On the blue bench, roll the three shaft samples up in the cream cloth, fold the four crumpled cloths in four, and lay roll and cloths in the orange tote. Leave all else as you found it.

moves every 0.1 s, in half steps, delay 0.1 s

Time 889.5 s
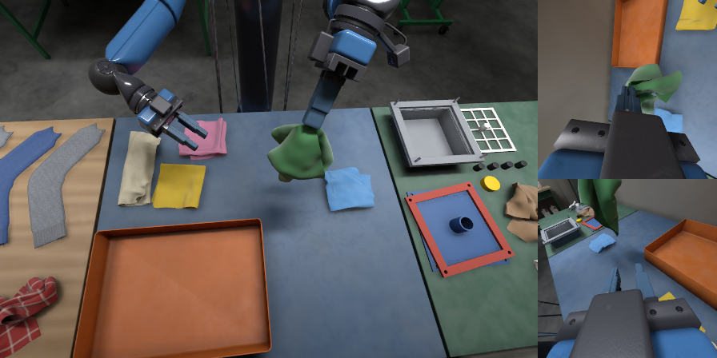C567 R468626325581537455452500412029e450590424 L523582308468572439501565576002e552590405

hold
R504500499
R509502496
R517502495500498500500
R523504493500498500503
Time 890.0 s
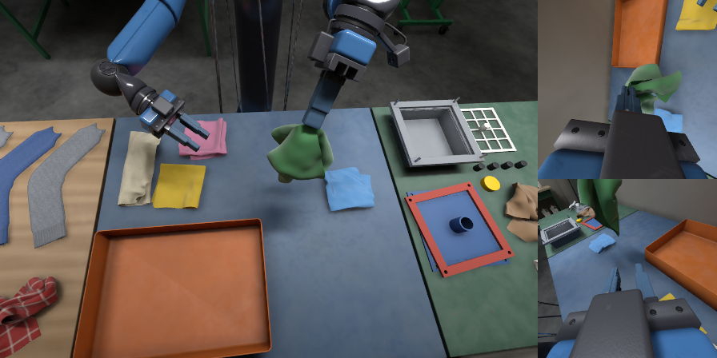C567 R469626324581537455452500412029e449590424 L523582308468572439501565576002e552590405

R530506490499496498500
R536508488499494498500
R543508485500494500500
R549510483500496500500
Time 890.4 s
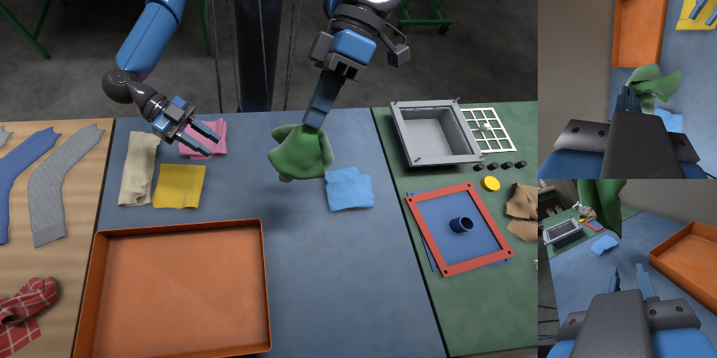C567 R477628322583536458455500411032e448590422 L523582308468572439501565576002e552590405

R552510484499494498500
R551510482499494498500
R551510482499494498500
R550510484499494498500
